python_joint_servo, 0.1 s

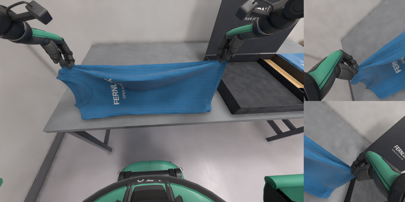R joints 98 78 -74 118 75 -76 40, 502 -303 229, -2 0 -100, 100 1 -2, 0, tips 16 45 122, 21 58 125, 4 57 125, -12 53 122, -28 55 109. L joints 50 61 -18 121 59 -97 36, 491 292 227, -3 1 -100, -100 -2 3, 0, tips 16 -43 122, 22 -58 125, 4 -58 125, -13 -52 122, -28 -55 109. Torso joints 221. Base. Camera 145 -4 460, 58 -3 -81, -5 -100 1
right.servo_j([1.716, 1.369, -1.290, 2.057, 1.302, -1.326, 0.693])
right.gripper.move(0.000)
right.move_thumb(0.016, 0.045, 0.122)
right.move_index(0.021, 0.058, 0.125)
right.move_middle(0.004, 0.057, 0.125)
right.move_ring(-0.012, 0.053, 0.122)
right.move_little(-0.028, 0.055, 0.109)
left.servo_j([0.880, 1.061, -0.307, 2.109, 1.034, -1.698, 0.626])
left.gripper.move(0.000)
left.move_thumb(0.016, -0.043, 0.122)
left.move_index(0.022, -0.058, 0.125)
left.move_middle(0.004, -0.058, 0.125)
left.move_ring(-0.013, -0.052, 0.122)
left.move_little(-0.028, -0.055, 0.109)
torso.move(0.221)
base.move(0.000, 0.000, 0.000)

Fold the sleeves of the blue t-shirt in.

right.servo_j([1.684, 1.325, -1.309, 2.000, 1.278, -1.300, 0.684])
right.move_thumb(0.018, 0.062, 0.114)
right.move_index(0.020, 0.045, 0.120)
right.move_middle(0.004, 0.051, 0.122)
right.move_ring(-0.012, 0.054, 0.122)
left.servo_j([0.878, 1.031, -0.347, 2.058, 0.993, -1.666, 0.602])
left.move_thumb(0.018, -0.062, 0.113)
left.move_index(0.020, -0.045, 0.120)
left.move_middle(0.004, -0.051, 0.122)
left.move_ring(-0.013, -0.053, 0.122)
